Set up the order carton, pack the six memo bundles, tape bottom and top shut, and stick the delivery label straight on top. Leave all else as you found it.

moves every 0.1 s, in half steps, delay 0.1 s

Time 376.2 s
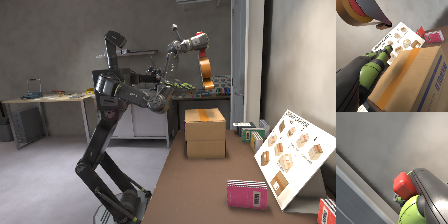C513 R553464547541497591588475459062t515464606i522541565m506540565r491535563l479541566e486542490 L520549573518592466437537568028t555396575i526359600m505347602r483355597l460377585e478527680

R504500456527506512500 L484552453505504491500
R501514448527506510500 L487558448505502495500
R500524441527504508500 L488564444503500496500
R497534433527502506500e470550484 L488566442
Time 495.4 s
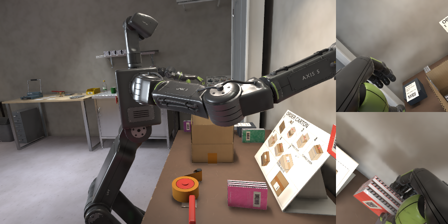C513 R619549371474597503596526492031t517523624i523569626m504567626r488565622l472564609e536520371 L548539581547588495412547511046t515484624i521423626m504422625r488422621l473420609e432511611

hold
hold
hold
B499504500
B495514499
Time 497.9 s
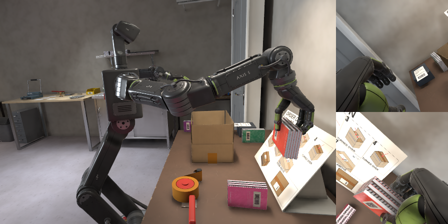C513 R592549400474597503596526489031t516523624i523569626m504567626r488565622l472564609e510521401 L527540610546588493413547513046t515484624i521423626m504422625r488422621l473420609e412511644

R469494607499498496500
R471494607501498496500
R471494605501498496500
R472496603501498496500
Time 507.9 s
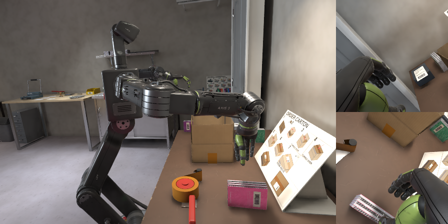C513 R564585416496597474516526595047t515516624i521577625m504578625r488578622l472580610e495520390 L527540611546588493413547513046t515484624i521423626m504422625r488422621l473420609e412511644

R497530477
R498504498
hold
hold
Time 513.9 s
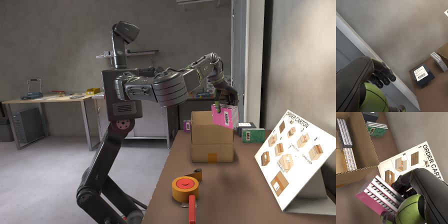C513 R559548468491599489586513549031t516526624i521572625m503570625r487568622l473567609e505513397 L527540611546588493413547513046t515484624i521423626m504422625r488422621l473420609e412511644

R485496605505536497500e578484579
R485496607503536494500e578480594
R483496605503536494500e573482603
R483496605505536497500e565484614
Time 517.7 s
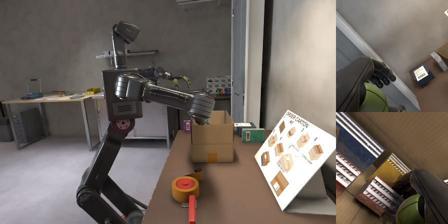C513 R557607512495600497600505497033t515523624i521572626m504571626r488569622l473567609e532537439 L527540611546588493413547513046t515484624i521423626m504422625r488422621l473420609e412511644

Ri500508500m500509500r500508500
Rt500495500i500505500m500507499
Ri500498500m501504499r500502500
R500478500i500496500 L500502500497492504500
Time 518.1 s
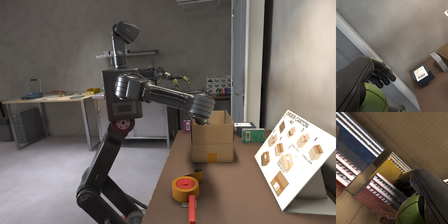C513 R557607511495600497600505497051t515515624i521581626m504580626r487578622l473579609e532537439 L527540611546588493413547513046t515484624i521423626m504422625r488422621l473420609e412511644

R500446500t500501500e506470497 L506510503491480509500
R500418500m500498500e509452493 L511514506486472512500
R500406502m500496500e508450497 L511516508486468514500
R499400504e508450501 L509516505486466514500
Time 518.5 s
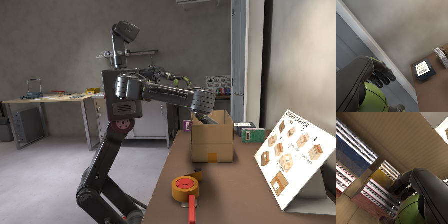C513 R557597512495600497600505497049t515516624i521578626m504582625r487578622l473579609e533531439 L528542612542591493409542499046t515484624i521423626m504422625r488422621l473420609e415513645

R499394504e507444505 L509516505486468514500
R500394502498498500500 L509516507486468514500
R501398496501496496500 L509516507486468514500
R503412480503492494500 L511518506486468514500
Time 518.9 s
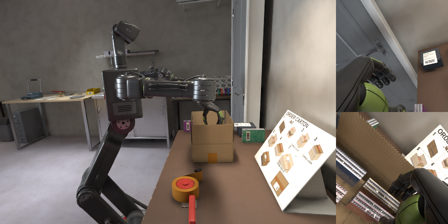C513 R557575513495600497600504497047t515516624i521577626m504578625r487578622l473579609e534519438 L531546614533594492409530472046t515484624i521423626m504422625r488422621l473420609e424518646

R503426464503486490500 L511516506486468514500
R503440448506480485500 L509516505486468516500
R503452432507476481500 L509516507488468516500
R505460422509472479500 L509516507488468514500
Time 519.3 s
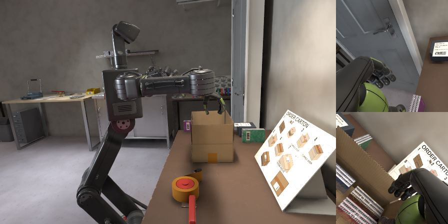C513 R558558507503600500600497507047t515516624i521577626m504578625r487578622l473579609e530513427 L533551616525596488416515448046t515484624i521423626m504422625r488422621l473420609e434524646

R503464420509472477500e418498390 L509516507486468514500
R503466420509472477500 L509518507486468514500
R503464420509470477500 L511520510486468514500
R505466422507472477500 L511518510486470514500
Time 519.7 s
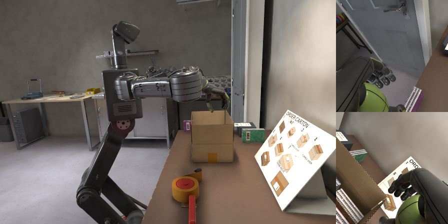C513 R560550490519598509594479527047t515516624i521577626m504578625r487578622l473579609e513513403 L535555618518597482431499428046t515484624i521423626m504422625r488422621l473420609e444528645

R505466420507472477500 L509520509486470514500
R503468420509470479500 L509524509488470514500
R503466420509470477500 L509532509488472512500
R505472438507478481500 L509542509490476511500e519510493
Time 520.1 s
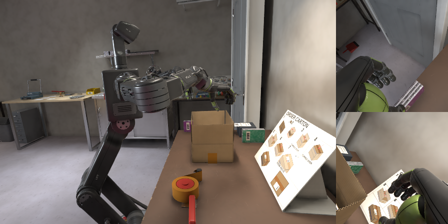C513 R562543473532592520581462545047t515516624i521577626m504578625r487578622l473579609e487515387 L537560620512596475450484415046t515484624i521423626m504422625r488422621l473420609e452531643

R504484470503490490500 L509554511491482509500
L509564511493486507500
R499500504500500500500 L507576511495488505500
R498498502 L507586509497490504500
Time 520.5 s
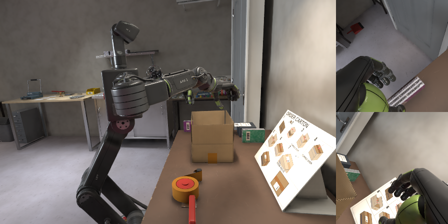C513 R563539465538589527572453552047t515516624i521577626m504578625r487578622l473579609e477515384 L539572622509595470465475410046t515484624i521423626m504422625r488422621l473420609e455534641

L507592507
L503576505500498500500
R496498499 L500536502
hold
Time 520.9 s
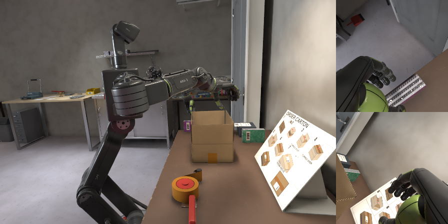C513 R563539465538588527572453551047t515516624i521577626m504578625r487578622l473579609e476515384 L541589623508595469469473409046t515484624i521423626m504422625r488422621l473420609e456541639

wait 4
L498496500
hold
L498496500
hold
hold
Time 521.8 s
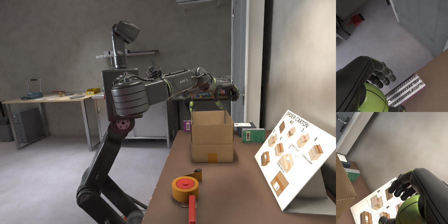C513 R563539465538589527572453551047t515516624i521577626m504578625r487578622l473579609e476515384 L541591623508595469470473409046t515484624i521423626m504422625r488422621l473420609e455541639

L496520501t500506500i500493500m500494500r500494500l500493500
L494542501500498500500t500507500m500493500r500493500l500495500
L494552499
L496548501500498498500l500498500
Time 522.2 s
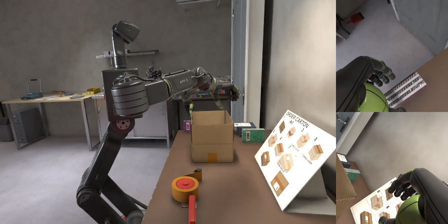C513 R563539465538589527572453551047t515516624i521577626m504578625r487578622l473579609e476515384 L541596623508595469470473408055t515488624i521418626m504418625r488418621l473415609e455543639

L496542501i500499500e498508498
L496536499500498500500
L498530500
L498526500
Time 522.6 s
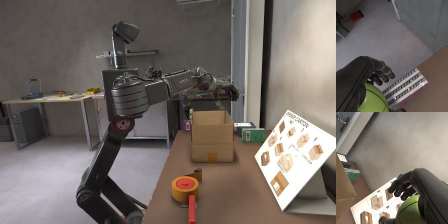C513 R563539465538589527572453551047t515516624i521577626m504578625r487578622l473579609e476516384 L540607623509595469471473408060t515491624i521416626m504416625r488415621l473413609e455546638

L498516500
hold
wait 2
Lt500494500i500504500m500505500r500505500l500505500
hold
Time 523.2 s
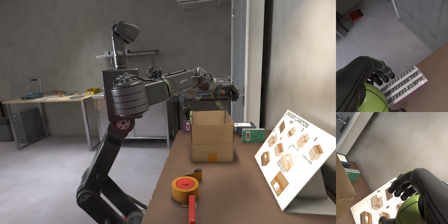C513 R563539465538589527572453551047t515516624i521577626m504578625r487578622l473579609e477516384 L540610623509595469471473408060t515491624i521416626m504416625r488415621l473413609e455547637

Li500504500r500505500l500505500
Lt500496500i500505500m500505500r500505500l499505500
Lt500496500i500505500m500505500r500505500l499505500
Li500505500r500505500l500505500
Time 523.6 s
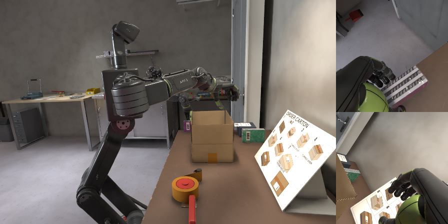C513 R563539465538589527572453551047t515516624i521577626m504578625r487578622l473579609e477516384 L540610623509595469472473408050t515485624i521420626m504421625r488421621l473419609e455547637

Lt500496500i500506500m500504500r500505500l500505500
Lt500496500i500506500m500504500r500505500l500505500
Li500506500m500504500r499505500l500505500
Lt499501500i500506500m500504500r499505500l500505500
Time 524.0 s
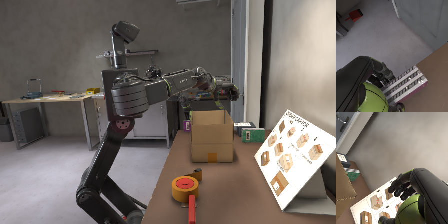C513 R563539465538589527572453551047t515516624i521577626m504578625r487578622l473579609e477516384 L540610623509595469472473408040t515482624i521427626m504426625r488426621l473425609e455547637

Li500501500m500504501r500505500l500505500
Lm500504500r500505500l500505500
Lm500505500r500505500l500505500
Lt500498500i500503500m500501500r500504500
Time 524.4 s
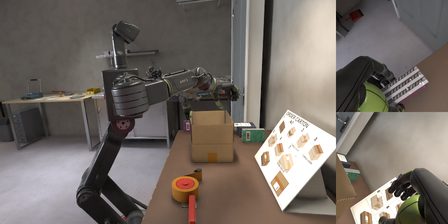C513 R563539465538589527572453551047t515516624i521577626m504578625r487578622l473579609e477516384 L540610623509595469472473408037t515483624i521430626m504431626r487433621l472432609e455547637

Lt501481496i500511497m500504498
Lt503464489i499519494m500508497r501504499
Lt505453481i499524491m500512495r501506498
Li499524491r501507498
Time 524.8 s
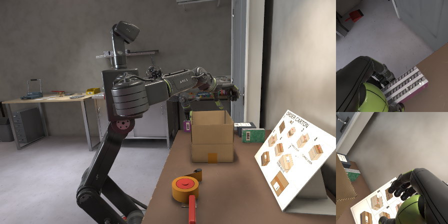C513 R563539465538589527572453551047t515516624i521577626m504578625r487578622l473579609e477516384 L540610623509595469471473408033t515480624i521432625m504433625r487435622l473435609e455547637

L498482500i500526491m501514495l500502500
L498456500i500527490
L500430502r500508497l500501500
L498412500t503458482
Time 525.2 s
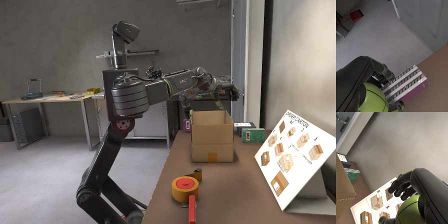C513 R563539465538589527572454551047t515516624i521577626m504578625r487578622l473579609e476516384 L540606623509595469472473408031t516478624i522431626m504432625r488435622l473437609e454546638

L496404497500502500500
L499396496500506500500
L501394492498512502500
L500394486498522502500e515460506
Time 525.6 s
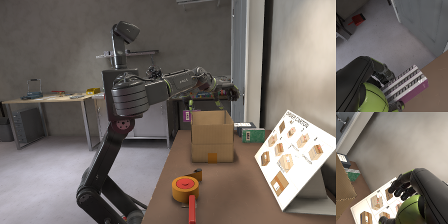C513 R563539465538589527572453551047t515516624i521577626m504578625r487578622l473579609e476516384 L540586623509595469470473409031t517478624i522431626m505433626r487435622l473437609e455540640

L501394478498530502500e518460504
L502398474498532502500e524466499
L503408466498534502500e525472497
L504422460498536502500
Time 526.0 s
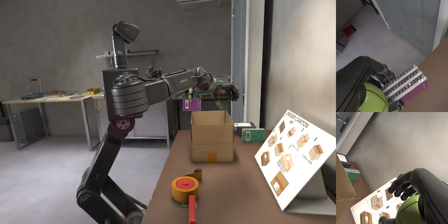C513 R563539465538589527572453551047t515516624i521577626m504578625r487578622l473579609e476515384 L541564619501594467453471417031t517478624i522431626m505433626r487435622l473437609e458532641

L503442452500536502500
L504458442500536502500t502458482r501508497
L505472432498536502500
L506486426497534504500
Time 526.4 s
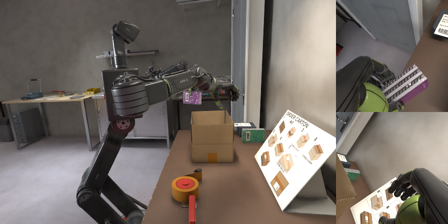C513 R563539465538589527572453551047t515516624i521577626m504578625r487578622l473579609e476515384 L541551608491594468432470433031t517478624i522431626m505433626r487435622l473437609e465528639

L507494422498536502500
L507496422498536502500
L505496422498536502500
L505498420498536502500
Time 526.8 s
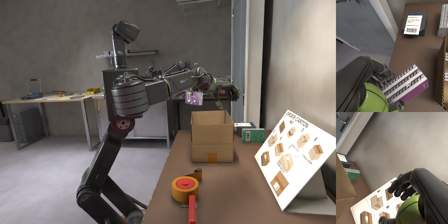C513 R563539465538589527572454551047t515516624i521577626m504578625r487578622l473579609e476515384 L543549594481594470419468451031t516478624i522431626m505433626r487435622l473437609e474529634

L505498420498536502500
L505496422498536502500e543498466
L505496422498536502500t501458482e543492464
L505498422498536502500
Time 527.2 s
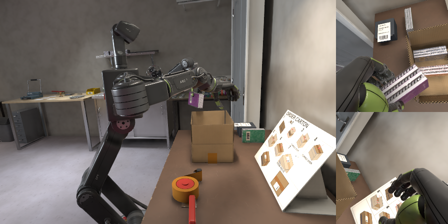C513 R563539465538589527572453551047t515516624i521577626m504578625r487578622l473579609e476515384 L544549574471593476408466479031t516478624i522431626m505433626r487435622l473437609e483529627

L505498422498536502500
L505496420498536502500
L505496420498536502500
L503496422498536502500
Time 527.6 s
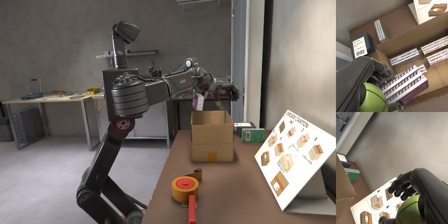C513 R563539465538589527572453551047t515516624i521577626m504578625r487578622l473579609e476516384 L545549559464592483407464502031t516478624i522432626m505432626r487435622l473437609e493529617

L500498439498526502500
L500496474498512500500
L498496498
hold
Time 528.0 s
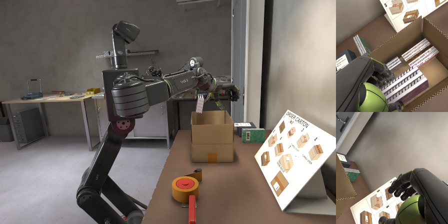C513 R563539465538589527572453551047t515516624i521577626m504578625r487578622l473579609e476516384 L546549544460591491410463523031t516478624i522432626m505432626r487435622l473437609e499528609

hold
hold
L494538501499498494500
L492580503498498488500
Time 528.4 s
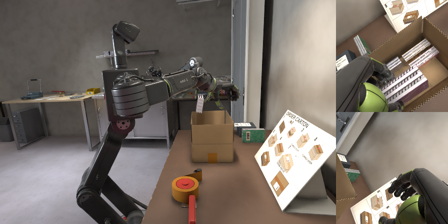C513 R563539465538588527572453551047t515516624i521577626m504578625r487578622l473579609e476516384 L547549544460591490410463524031t516478624i522432626m505432626r487435622l473437609e499528609

L488594511497498490500t501458483m500515494r502509497
L492586515
L494582513
L497580510500500498500
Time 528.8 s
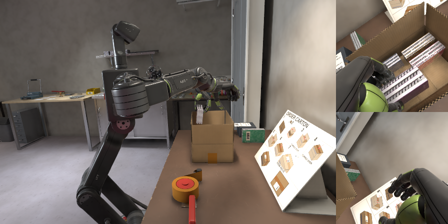C513 R563539465538589527572453551047t515516624i521577626m504578625r487578622l473579609e476516384 L545568546467594488407470523031t515478624i522432626m505432626r488435622l473437609e492540614

L497576506e479532507
L498572502500500498500e481528503
L500564502501500496500
L500556502499500496500
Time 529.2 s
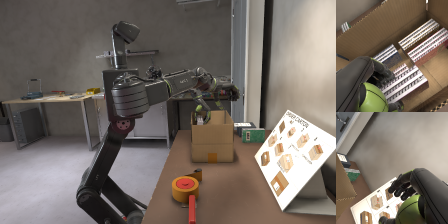C513 R563539465538589527572453551047t515516624i521577626m504578625r487578622l473579609e476516384 L545584547467594489407471523031t515478624i522432626m505432626r488435622l473437609e488548615

L502542502499500492500
L506530501498500488500
L510514499498500484500
L514502500499500482500
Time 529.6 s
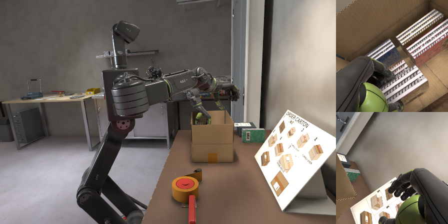C513 R563539465538589527572453551047t515516624i521577626m504578625r487578622l473579609e476515384 L547596546473596488406476523031t515478624i522432626m505432626r488435622l473437609e484553615

L516496498498500488500
L518496499499500494500
L520496499
L520496499
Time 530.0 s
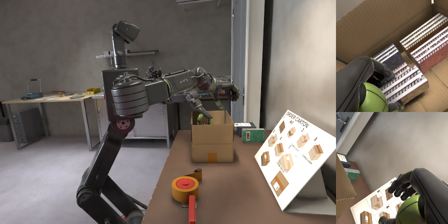C513 R563539465538588527572453551047t515516624i521577626m504578625r487578622l473579609e476515384 L551597546482597487404485524031t515478624i522432626m505433626r488435622l473437609e483554615

L518496499498498498500
L514494500
L496496501501500506500
L475498505502500514500
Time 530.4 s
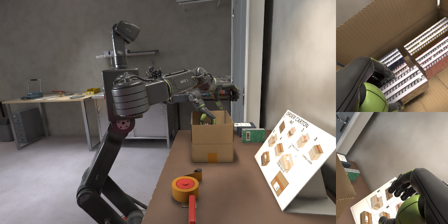C513 R563539465538589527572453551047t515516624i521577626m504578625r487578622l473579609e476515384 L555597545483598486404486523031t515478624i522432626m505433626r488435622l473437609e485554612

L465500505502500516500
L463502507502500516500
L463506505502500516500
L467508504502500514500t503458483
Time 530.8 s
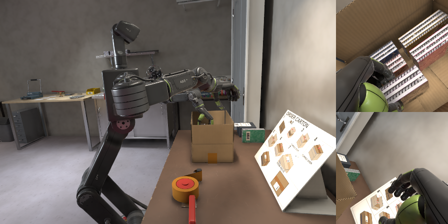C513 R563539465538589527572453551047t515516624i521577626m504578625r487578622l473579609e476515384 L550598546473596488406476523031t515478624i522432626m505433626r488435622l473437609e485554613

L479504503
hold
hold
hold
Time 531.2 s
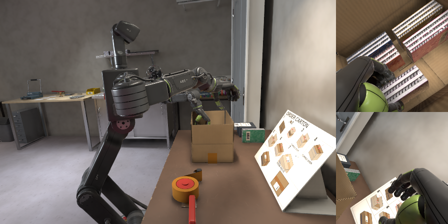C513 R563539465538589527572453551047t515516624i521577626m504578625r487578622l473579609e476515384 L544600547466593489408469523031t516478624i522432626m505433626r489435622l473437609e485554613

L498496502
hold
hold
L495498503
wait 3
L498508500
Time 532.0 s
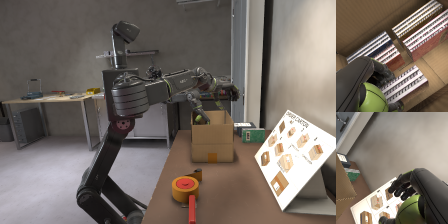C513 R563539465538589527572453551047t515516624i521577626m504578625r487578622l473579609e476515384 L544600547466593489408469523031t516478624i522432626m505433626r489435622l473437609e484554614

L498518500498500500500
L498522502
L497520504496498499500
L499518504
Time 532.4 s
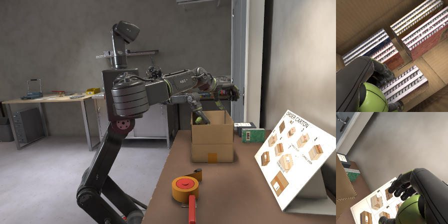C513 R563539465538589527572453551047t515516624i521577626m504578625r487578622l473579609e476515384 L544603547465593488408469523031t516478624i522432626m505433626r489435622l473437609e484556613

L501514508
L499506506e502496502
L497500504
hold
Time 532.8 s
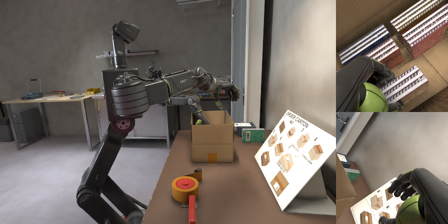C513 R563539465538589527572453551047t515516624i521577626m504578625r487578622l473579609e476515384 L544607548466593486408469523031t516478624i522432626m505433626r489435622l473437609e482557614

hold
L498500502t501477494i498514496m500508497r500505498
Lt501500500i500501500m500501500r500501500
Lt500502500i500498500m500498500r500498500l500498500
Lt499504500i501496500m500496500r500495500l500495500
